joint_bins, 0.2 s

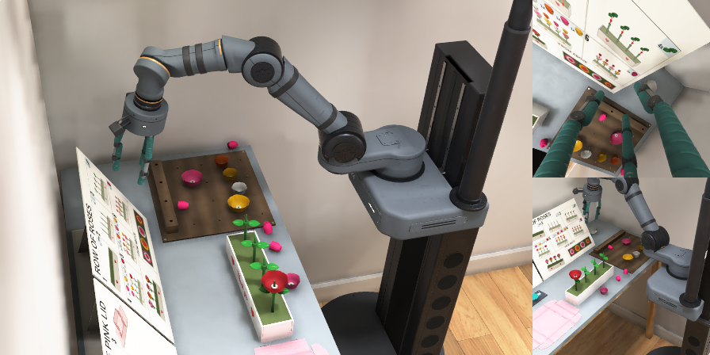R joints -2 15 37 66 -22 76 67, 706 -108 188, 21 -6 -98, 96 -19 22, 68. Torso joints 714. Base. Camera 821 1331 1332, -23 -74 -63, -96 27 5

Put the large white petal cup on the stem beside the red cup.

145 120 157 81 122 143 123 135 128 128 128 128
